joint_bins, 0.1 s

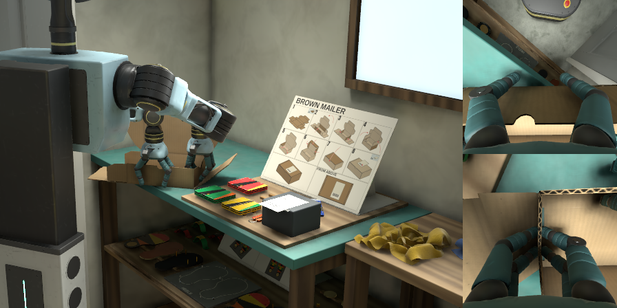R joints 58 21 -65 62 58 -86 -61, 564 -150 874, 0 0 -100, -12 99 0, 0, tips 19 -7 131, 19 7 130, -19 7 131, -19 -7 131. L joints 64 5 -86 70 65 -83 -17, 469 -32 870, 0 0 -100, -12 99 0, 59, tips 18 38 131, 19 -38 131, -19 -38 131, -19 38 131. Torso joints 771. Base. Camera -1336 -968 1561, 90 34 -28, 35 -93 2

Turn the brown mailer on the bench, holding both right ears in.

129 128 127 127 129 128 118 0 128 128 128 128 128 128 128 128 128 128 128 128 127 125 128 129 126 127 141 137 128 128 128 128 128 128 128 128 128 128 128 128 128 128 128 128
